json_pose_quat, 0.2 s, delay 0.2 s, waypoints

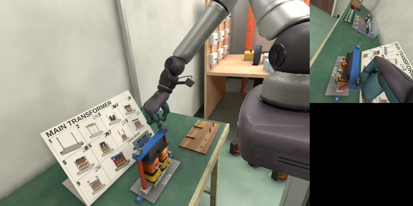R 431 32 194, -1 1 -100, 34 94 0, 0, tips 21 43 81, 18 42 122, 6 44 75, -10 40 66, -22 38 60. Base. Camera 111 461 539, 55 -73 -42, -82 -55 -12
{"arm": {"position": [0.431, 0.032, 0.194], "rotation": [0.003, -0.174, -0.985, -0.002], "gripper": 0.000, "thumb": [0.021, 0.043, 0.081], "index": [0.018, 0.042, 0.122], "middle": [0.006, 0.044, 0.075], "ring": [-0.010, 0.040, 0.066], "little": [-0.022, 0.038, 0.060]}, "base": [0.000, 0.000, 0.000]}

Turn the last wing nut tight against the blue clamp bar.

{"arm": {"position": [0.436, 0.001, 0.192], "rotation": [0.001, -0.177, -0.984, -0.002], "thumb": [0.021, 0.044, 0.081], "index": [0.016, 0.051, 0.126], "middle": [0.007, 0.044, 0.074]}}
